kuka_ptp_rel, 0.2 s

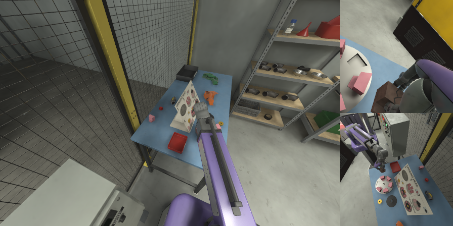R joints -24 94 53 -21 -110 126, 532 146 171, 6 18 -98, -27 -94 -19, 24, tips 15 25 122, 23 64 123, 6 65 122, -8 29 64, -17 31 57. Torso joints 705. Base. Camera 30 203 837, 64 26 -72, 38 -92 0

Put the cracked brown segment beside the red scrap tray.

PTP_REL {A1 -4.29, A2 -3.95, A3 -5.4, A4 -1.95, A5 1.17, A6 1.39}
GRIP(9.4)
